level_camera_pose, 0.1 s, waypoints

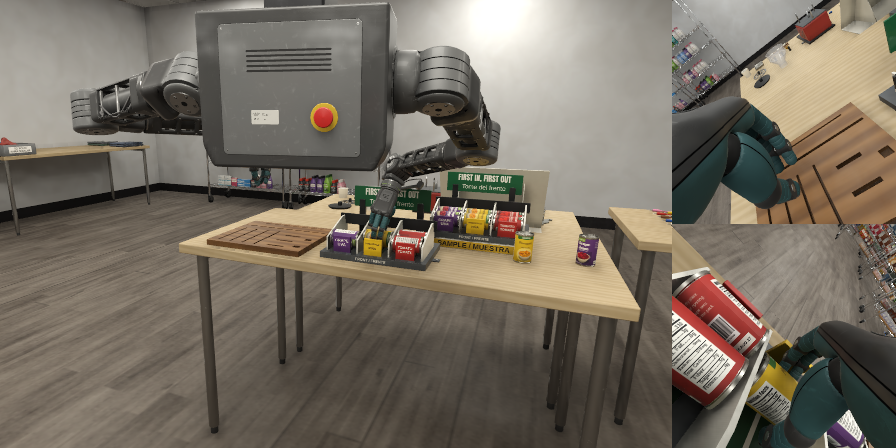R 139 362 1340, -18 97 14, -37 7 -92, 61, tips 16 9 124, 24 85 126, 7 84 126, -10 41 63. L -244 209 1437, 6 99 9, -40 10 -91, 16, tips 15 -31 125, 24 -62 126, 6 -62 126, -10 -40 66. Base. Camera 431, 0 24 97, 100 0 0
R535590585482597514463507408061t500500500i500500500m500500500r500500500 L439552609506599509460510409016t500500500i500500500m500500500r500500500 B500500500

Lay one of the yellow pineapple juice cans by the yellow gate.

R535588585482597514463507408059t500501500i500498500m500499500r500499503 L439552609506599509460511409016
